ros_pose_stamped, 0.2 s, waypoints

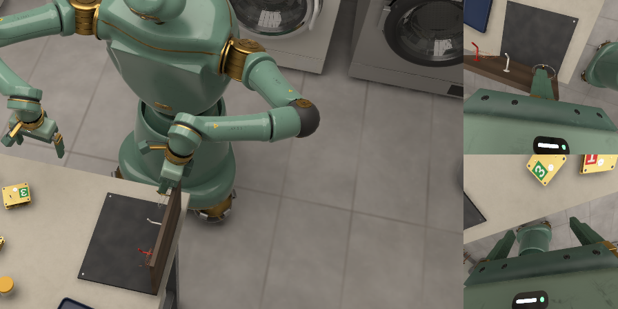R 534 -200 125, 0 0 -100, 0 -100 0, 110. L 566 168 179, 28 -20 -94, -95 -18 -25, 0. Camera 1334 516 1659, -53 -12 -84, -32 95 6
right_pose: {position: {x: 0.5343, y: -0.2001, z: 0.1254}, orientation: {x: 1.000, y: 0.000, z: 0.000, w: 0.001}}
right_gripper: {position: 0.1100}
left_pose: {position: {x: 0.5660, y: 0.1678, z: 0.1791}, orientation: {x: -0.749, y: 0.639, z: -0.176, w: 0.016}}
left_gripper: {position: 0.0000}

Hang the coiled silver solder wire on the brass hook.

right_pose: {position: {x: 0.5344, y: -0.1999, z: 0.1255}, orientation: {x: 1.000, y: 0.000, z: 0.000, w: 0.001}}
left_pose: {position: {x: 0.5658, y: 0.1687, z: 0.1771}, orientation: {x: -0.749, y: 0.639, z: -0.176, w: 0.016}}
left_gripper: {position: 0.0005}
